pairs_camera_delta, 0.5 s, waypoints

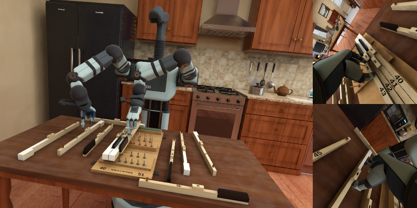R -354 101 966, -9 97 23, 15 -21 97, 43, tips 13 1 105, 12 77 105, 5 36 62, -8 33 55. L -121 126 886, -7 96 26, 11 -25 96, 19, tips 12 -18 104, 14 -61 105, 6 -37 54, -9 -32 51. Base. Camera 410, 10 -97 -23

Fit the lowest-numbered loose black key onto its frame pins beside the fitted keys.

R: position x=+0 y=+0 z=+0 rotation rx=+0.0 ry=+0.0 rz=+0.1 grip=+1 thumb thumb_x=+0 thumb_y=+0 thumb_z=+0 index index_x=+0 index_y=+0 index_z=+0 middle middle_x=+0 middle_y=+0 middle_z=+0 ring ring_x=+0 ring_y=-1 ring_z=+0 | L: position x=+0 y=+2 z=+0 rotation rx=+0.1 ry=+0.0 rz=+0.0 grip=+1 thumb thumb_x=+0 thumb_y=+1 thumb_z=+0 index index_x=+0 index_y=-1 index_z=+0 middle middle_x=+0 middle_y=+0 middle_z=+0 ring ring_x=+0 ring_y=-1 ring_z=+0 | base forward=+0 left=+0 turn_left=+0.0
